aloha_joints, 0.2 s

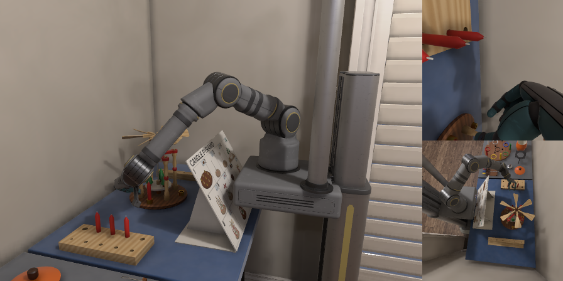R joints -51 58 -9 79 -59 64 69, 501 206 126, -1 -74 -67, 100 -3 2, 15, tips 12 20 104, 13 59 105, 6 36 62. Torso joints 588. Base. Camera -5 1032 537, 27 -93 -25, -96 -28 0
[-0.899, 1.011, -0.160, 1.375, -1.030, 1.121, 1.202, 0.19, 0.012, 0.020, 0.104, 0.013, 0.059, 0.105, 0.006, 0.036, 0.062, 0.588, 0.000, 0.000, 0.000]

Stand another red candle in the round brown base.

[-1.062, 1.023, -0.147, 1.405, -1.157, 1.131, 1.165, 0.19, 0.012, 0.020, 0.104, 0.012, 0.058, 0.105, 0.005, 0.036, 0.062, 0.587, 0.000, 0.000, 0.000]
